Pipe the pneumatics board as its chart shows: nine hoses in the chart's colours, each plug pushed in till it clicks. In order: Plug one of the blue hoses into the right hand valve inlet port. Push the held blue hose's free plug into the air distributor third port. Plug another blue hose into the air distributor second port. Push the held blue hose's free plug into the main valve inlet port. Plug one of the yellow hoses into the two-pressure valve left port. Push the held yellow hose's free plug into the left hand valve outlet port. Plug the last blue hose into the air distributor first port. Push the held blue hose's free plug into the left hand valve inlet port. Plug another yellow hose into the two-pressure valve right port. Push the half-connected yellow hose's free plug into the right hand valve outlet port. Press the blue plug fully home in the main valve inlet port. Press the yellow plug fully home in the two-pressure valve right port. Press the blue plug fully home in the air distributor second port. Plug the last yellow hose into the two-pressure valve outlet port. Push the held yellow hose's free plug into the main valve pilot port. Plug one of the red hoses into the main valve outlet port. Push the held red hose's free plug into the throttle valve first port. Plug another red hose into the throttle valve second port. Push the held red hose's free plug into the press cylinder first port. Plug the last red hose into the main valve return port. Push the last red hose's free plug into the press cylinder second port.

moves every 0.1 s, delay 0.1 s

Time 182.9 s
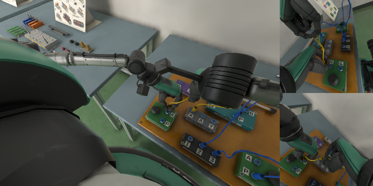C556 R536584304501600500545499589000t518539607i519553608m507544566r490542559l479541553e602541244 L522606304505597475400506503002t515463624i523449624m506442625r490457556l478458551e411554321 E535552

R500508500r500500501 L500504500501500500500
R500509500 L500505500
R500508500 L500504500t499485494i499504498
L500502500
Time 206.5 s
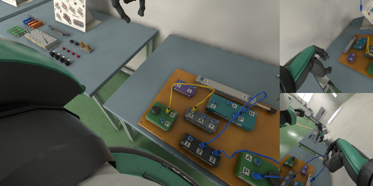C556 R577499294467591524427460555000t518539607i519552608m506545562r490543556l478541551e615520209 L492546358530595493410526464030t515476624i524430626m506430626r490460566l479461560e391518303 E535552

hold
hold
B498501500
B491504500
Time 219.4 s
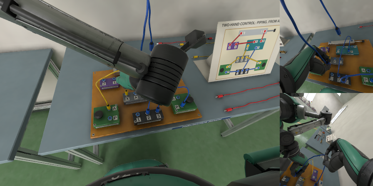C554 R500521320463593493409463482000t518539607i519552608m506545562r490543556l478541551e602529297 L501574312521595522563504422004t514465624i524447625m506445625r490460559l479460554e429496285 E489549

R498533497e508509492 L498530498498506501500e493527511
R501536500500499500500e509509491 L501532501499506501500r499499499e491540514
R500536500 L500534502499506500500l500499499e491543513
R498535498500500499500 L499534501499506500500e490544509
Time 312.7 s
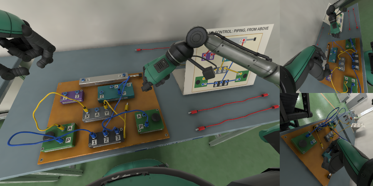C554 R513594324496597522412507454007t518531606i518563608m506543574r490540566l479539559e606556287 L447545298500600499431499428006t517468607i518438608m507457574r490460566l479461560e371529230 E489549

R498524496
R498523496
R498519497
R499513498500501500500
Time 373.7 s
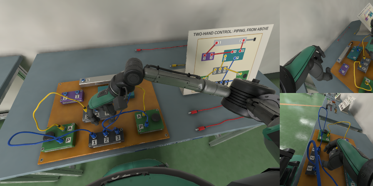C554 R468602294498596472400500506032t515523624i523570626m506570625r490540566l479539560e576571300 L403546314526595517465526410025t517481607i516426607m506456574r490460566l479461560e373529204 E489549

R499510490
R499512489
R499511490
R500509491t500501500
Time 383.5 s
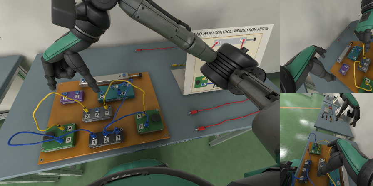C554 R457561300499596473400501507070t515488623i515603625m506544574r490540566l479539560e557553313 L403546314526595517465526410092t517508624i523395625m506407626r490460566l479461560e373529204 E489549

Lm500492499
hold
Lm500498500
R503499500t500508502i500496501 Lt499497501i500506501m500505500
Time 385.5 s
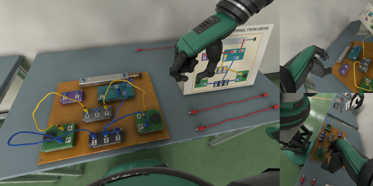C554 R534555301518596481402517494010t517528606i518562608m506543574r490540566l479539559e613543283 L403545314526595517465526410033t515478624i523431625m506430625r490460566l479461560e373529204 E489549

R553495502502497496500t500506498i500497498m500500499r500501499l500500499
R552495502502498496500t500503500i500501500m500499500r500499500l500500499
R552495502502498496500t500501500i500499500r500499500e508450447
R552496502502498496500t500500501i500502501m500500501r500500501l500500501e501465457
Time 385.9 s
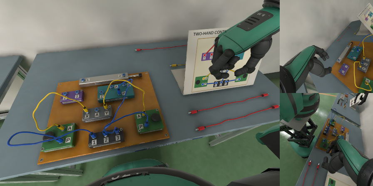C554 R557554302524596484403523491006t518532606i518561607m506543573r490540566l478539559e624523259 L403545314526595517465526410031t515476624i523430625m506430625r490460566l479461560e373529204 E489549

R553496502501497496500e498475465 L500500500
R553496502501497496500
R553496501502497496500
R552496501502497495500
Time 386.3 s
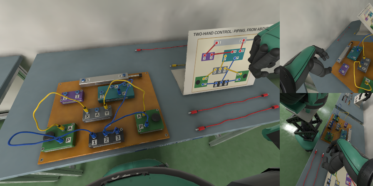C554 R580552303529595486405527487006t517532606i518562607m506543574r490540566l478539560e623511242 L403546314526595517465526410031t515476624i523430625m506430625r490460566l479461560e373529204 E489549

R552496501501497495500
R553496502501497496500
R553497502502497496500
R553497502502497495500
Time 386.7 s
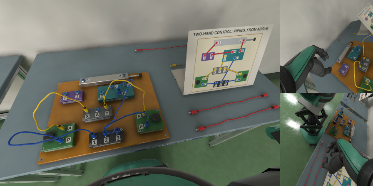C554 R604550303534593490407532483006t517532606i518562607m506543574r490540566l478539560e622508235 L403546314526595517465526410031t515476624i523430625m506430625r490460566l479461560e373529204 E489549

R552496502501498495500e498494499
R552496502501498495500e495487501
R553496502502497495500e493482503
R549496502502497495500e495486506
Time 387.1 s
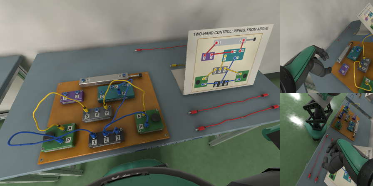C554 R627549304540592493409538481006t517532606i518562607m506543574r490540566l478539560e621505234 L403545314526595517465526410031t515476624i523430625m506430625r490460566l479461560e373529204 E489549

R539497502501498496500e498492507
R526499502500498497500e499495506
R513500501500499498500e499496504
hold
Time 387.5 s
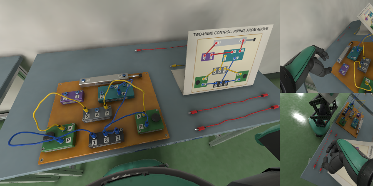C554 R641548304543590495411541479006t517532606i518562607m506543574r490540566l478539560e619501236 L403546314526595517465526410031t515476624i523430625m506430625r490460566l479461560e373529204 E489549

hold
hold
hold
B498498504
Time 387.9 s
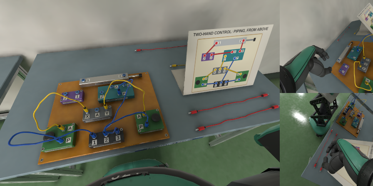C554 R642548304544590495412542479006t517532606i518562607m506543574r490540566l478539560e619501237 L403546314526595517465526410031t515476624i523430625m506430625r490460566l479461560e373529204 E489549

B496494509
B494490515
B492487520
B489484526
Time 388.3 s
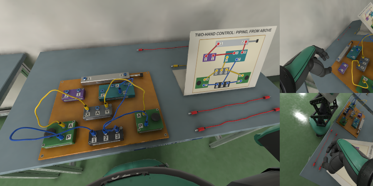C554 R642548304544590495412542479006t517532606i518562607m506543574r490540566l478539560e619501236 L403546314526595517465526410031t515476624i523430625m506430625r490460566l479461560e373529205 E489549

R501500500 B487480531
B485476536
B484474541
B482471546
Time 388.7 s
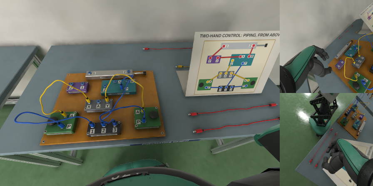C554 R642548304544590495412542479006t517532606i518562607m506543574r490540566l478539560e618501236 L403546314526595517465526410031t515476624i523430625m506430625r490460566l479461560e372529207 E489549

B480468550
B479465553
B478463556
B477461560
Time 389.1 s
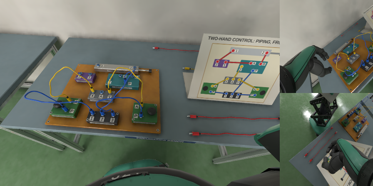C554 R642548304544590495412542479006t517532606i518562607m506543574r490540566l478539560e618501235 L403546314526595517465526410031t515476624i523430625m506430625r490460566l479461560e371529208 E489549

B476459563
B475458564
B474457566
B474456567
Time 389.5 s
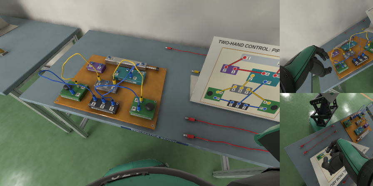C554 R642548304544590495412542479006t517532606i518562607m506543574r490540566l478539560e617501235 L403546314526595517465526410031t515476624i523430625m506430625r490460566l479461560e370529208 E489549

B474456568
B474456568
B474456568
B474457566
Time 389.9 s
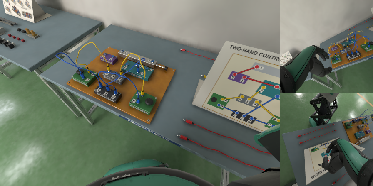C554 R642548304544590495412542479006t517532606i518562607m506543574r490540566l478539560e617501235 L403546314526595517465526410031t515476624i523430625m506430625r490460566l479461560e370529209 E489549

B475458565
B475458564
B476460561
B477462558
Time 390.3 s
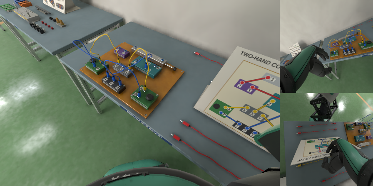C554 R642548304544590495412542479006t517532606i518562607m506543574r490540566l478539560e617501235 L403546314526595517465526410031t515476624i523430625m506430625r490460566l479461560e370529208 E489549

B478464555
B480467552
B482469548
B483472544
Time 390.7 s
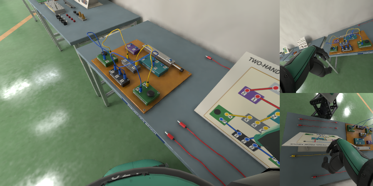C554 R642548304544590495412542479006t517532606i518562607m506543574r490540566l478539560e617501236 L403546314526595517465526410031t515476624i523430625m506430625r490460566l479461560e371529207 E489549

B484475539
B486478534
B488482528
B490486523
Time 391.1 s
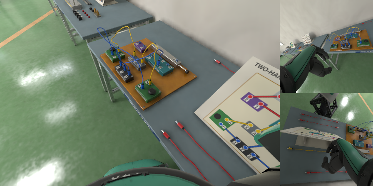C554 R642548304544590495412542479006t517532606i518562607m506543574r490540566l478539560e618501236 L403546314526595517465526410031t515476624i523430625m506430625r490460566l479461560e371529206 E489549

B493489518
B495492512
B497496506
hold
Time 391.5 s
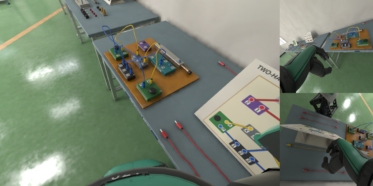C554 R642548304544590495412542479006t517532606i518562607m506543574r490540566l478539560e619501237 L403546314526595517465526410031t515476624i523430625m506430625r490460566l479461560e373529204 E489549

hold
hold
hold
hold
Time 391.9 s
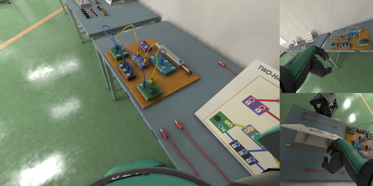C554 R642548304544590495412542479006t517532606i518562607m506543574r490540566l478539560e619501237 L403546314526595517465526410031t515476624i523430625m506430625r490460566l479461560e373529204 E489549

R503509500500499502500
R504520501500498504500
R506533502501497507500
R508543502501496509500
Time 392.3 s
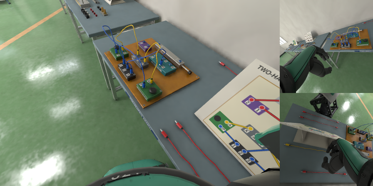C554 R643554305540592496410538477006t517532606i518562607m506543574r490540566l478539560e620502237 L403546314526595517465526410031t515476624i523430625m506430625r490460566l479461560e373529204 E489549

R509547501501496510500
R508548501501496510500
R503547499500495509500
R497546496499495509500
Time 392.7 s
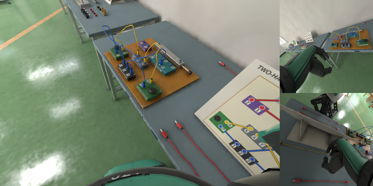C554 R645575305525597499407524472006t517532606i518562607m506543574r490540566l478539560e623510241 L403546314526595517465526410031t515476624i523430625m506430625r490460566l479461560e373529204 E489549

R493546495499495509500
R491546494499494510500
R491546493499494510500
R491544494499494509500
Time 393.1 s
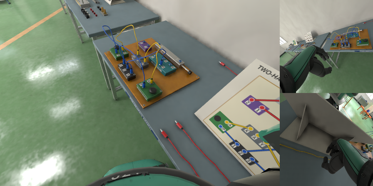C554 R642596302510599499407509463006t517532606i518562607m506543574r490540566l478539560e625517245 L403546314526595517465526410031t515476624i523430625m506430625r490460566l479461560e373529204 E489549

R493535495499496507500
R495524497499497505500
R497512498
hold
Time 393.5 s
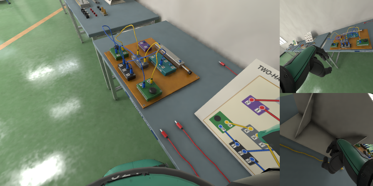C554 R638609300500600497409499458006t517532606i518562607m506543574r490540566l478539560e625523251 L403546314526595517465526410031t515476624i523430625m506430625r490460566l479461560e373529204 E489549

hold
hold
R500511500
R500525500
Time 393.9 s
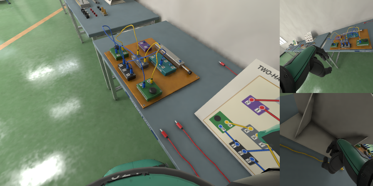C554 R638610300500600497409499458006t517532606i518562607m506543574r490540566l478539560e625523251 L403546314526595517465526410031t515476624i523430625m506430625r490460566l479461560e373529204 E489549

R500536500501501500500
R500540500
R500534500
R500524500
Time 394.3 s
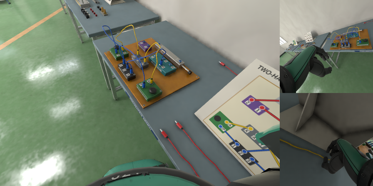C554 R638626300500600498409499459006t517532606i518562607m506543574r490540566l478539560e625529256 L403546314526595517465526410031t515476624i523430625m506430625r490460566l479461560e373529204 E489549

R500514500
R500509500
R500505500
hold
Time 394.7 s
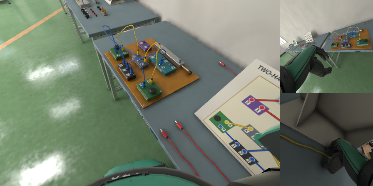C554 R638631300500600498409499459006t517532606i518562607m506543574r490540566l478539560e624533260 L403546314526595517465526410031t515476624i523430625m506430625r490460566l479461560e373529204 E489549

Ri499500501
hold
Rt500502500i500499501
Rt500505500i500496501
R500502500
Ri500496501
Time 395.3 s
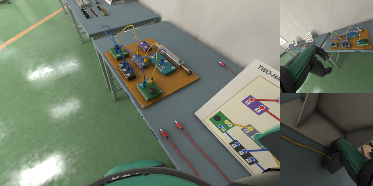C554 R638631300499600498409498459004t517533606i518561607m506543574r490540566l478539560e624533260 L403546314526595517465526410031t515476624i523430625m506430625r490460566l479461560e373529204 E489549

Ri500496501
Rt500501500i500496501
Rt500501500i500496501
Rt500502500i500496500
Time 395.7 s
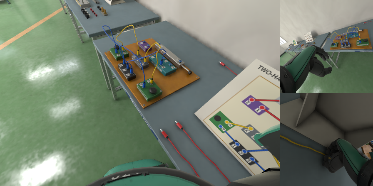C554 R638631300500600498409499459000t517537606i519556607m506543574r490540566l478539560e624533260 L403546314526595517465526410031t515476624i523430625m506430625r490460566l479461560e373529204 E489549

Rt500503500i500496500
Rt500504500i500496500
hold
Rt500501500i500496500
Rt500501499i500499500
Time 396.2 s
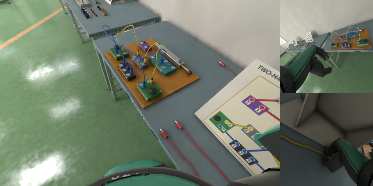C554 R638631300500600498409499459000t517539607i519553608m506543574r490540566l478539560e625533260 L403546314526595517465526410031t515476624i523430625m506430625r490460566l479461560e373529204 E489549

Rt501504497i501497498m500500498r500500498l501500498
Rt501507496i501495497m500500497r500500497
Rm500500497l501501497
Rm500500497r500500497
Rm500500497r500500497l501500497
Rm500500497r500500497l500500498
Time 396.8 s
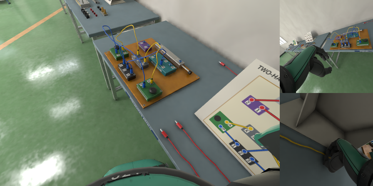C554 R638631300500600498409499459000t518539606i519553607m507544570r490540563l479540557e624533260 L403546314526595517465526410031t515476624i523430625m506430625r490460566l479461560e373529204 E489549

R501500500m500500497r500500497l500500498
R501498500m500500497r500500497l500500498
R501494500m500500497l500501498
R500488500m500500497r500501497l500501498
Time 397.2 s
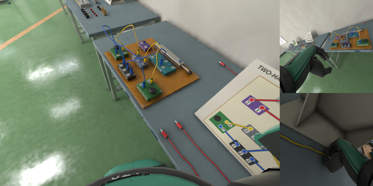C554 R638631300500600498409499459000t517539606i519552607m507544566r490540559l479540554e624533259 L403546314526595517465525410031t515476624i523430625m506430625r490460566l479461560e373529204 E489549

R500481501l500501498
R501475503500501500500m500501498
R501466506500502500500r500501499l500501499
R499458511500504501500
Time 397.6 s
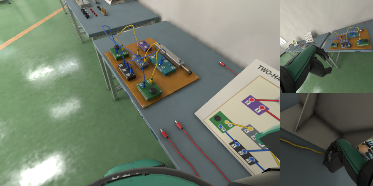C554 R638622301500600498409499459000t517539606i519552607m507544564r490541557l478541552e625529256 L403546314526595517465526410031t515476624i523430625m506430625r490460566l479461560e373529204 E489549

R497453514500505501500r499501499
R496450516500506501500r499501499
R495450518500506501500
R494452520500506501500r500501500
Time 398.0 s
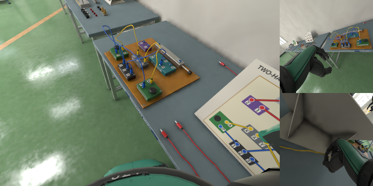C554 R637601308500600499406499467000t517539606i519552607m507545563r490542556l478542551e625523252 L403546314526595517465526410031t515476624i523430625m506430625r490460566l479461560e373529204 E489549

R490457526499506501500
R485462532499507501500
R481466537500507501500
R480467538500507501500
